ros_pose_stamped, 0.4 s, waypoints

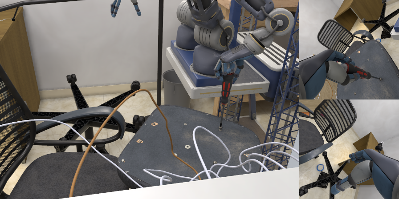R 521 7 951, 0 0 -100, 100 0 0, 81, tips 13 -10 103, 18 89 104, 3 90 105, -11 90 102. L 261 426 857, 5 0 -100, -96 28 -4, 21, tips 13 -20 104, 20 -52 104, 6 -55 105, -8 -37 47. Camera 650 1224 1289, -16 -84 -51, -98 18 1
right_pose: {position: {x: 0.5205, y: 0.0071, z: 0.9515}, orientation: {x: -0.707, y: -0.707, z: 0.001, w: 0.000}}
right_gripper: {position: 0.0806}
right_thumb: {thumb_x: 0.0125, thumb_y: -0.0103, thumb_z: 0.1033}
right_index: {index_x: 0.0178, index_y: 0.0890, index_z: 0.1043}
right_middle: {middle_x: 0.0033, middle_y: 0.0896, middle_z: 0.1053}
right_ring: {ring_x: -0.0106, ring_y: 0.0899, ring_z: 0.1022}
left_pose: {position: {x: 0.2610, y: 0.4259, z: 0.8566}, orientation: {x: -0.600, y: 0.800, z: -0.015, w: 0.017}}
left_gripper: {position: 0.0206}
left_thumb: {thumb_x: 0.0130, thumb_y: -0.0201, thumb_z: 0.1041}
left_index: {index_x: 0.0197, index_y: -0.0518, index_z: 0.1045}
left_middle: {middle_x: 0.0056, middle_y: -0.0547, middle_z: 0.1045}
left_ring: {ring_x: -0.0083, ring_y: -0.0365, ring_z: 0.0472}

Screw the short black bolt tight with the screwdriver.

right_pose: {position: {x: 0.5206, y: 0.0076, z: 0.9515}, orientation: {x: -0.707, y: -0.707, z: 0.000, w: 0.000}}
left_pose: {position: {x: 0.2586, y: 0.4249, z: 0.8557}, orientation: {x: -0.167, y: 0.986, z: -0.023, w: 0.006}}
left_gripper: {position: 0.0053}
left_thumb: {thumb_x: 0.0134, thumb_y: -0.0428, thumb_z: 0.0970}
left_index: {index_x: 0.0190, index_y: -0.0488, index_z: 0.1036}
left_middle: {middle_x: 0.0046, middle_y: -0.0387, middle_z: 0.0966}
left_ring: {ring_x: -0.0083, ring_y: -0.0365, ring_z: 0.0473}
